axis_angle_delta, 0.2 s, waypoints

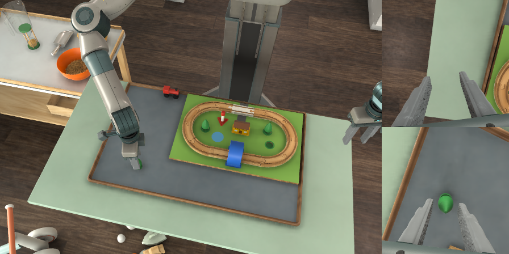R 631 -322 66, 0 0 -100, -97 -26 0, 46. L 443 420 168, 0 0 -100, 29 -96 0, 52. Base. Camera 1173 9 1203, -53 -12 -84, -22 98 -1

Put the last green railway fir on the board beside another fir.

right position: 0.0 0.0 -2.6; rotation: -0.14 -0.98 0.13 0.2
left position: 0.0 0.0 0.0
base: 0.0 0.0 0.0
